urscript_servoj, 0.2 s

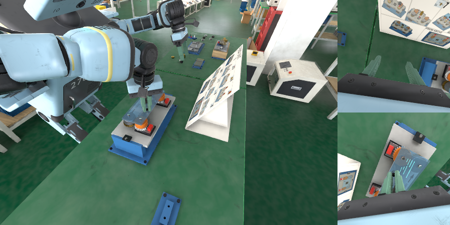R joints 151 24 -112 107 -65 75 125, 460 -80 150, -1 0 -100, -77 -63 0, 8. L joints 121 68 -67 121 -93 98 53, 478 328 196, 31 0 -95, 1 -100 0, 68. Torso joints 348. Base. Camera 683 -446 533, -25 68 -69, 93 36 2
servoj([2.6397, 0.4156, -1.9585, 1.8604, -1.1361, 1.3025, 2.1755]) # right
rq_move(236) # right
servoj([2.1037, 1.1823, -1.1750, 2.1181, -1.6280, 1.7127, 0.9222]) # left
rq_move(97) # left
set_torso([0.348])
set_base([0.000, 0.000, 0.0000])

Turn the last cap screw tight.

rq_move(212) # right
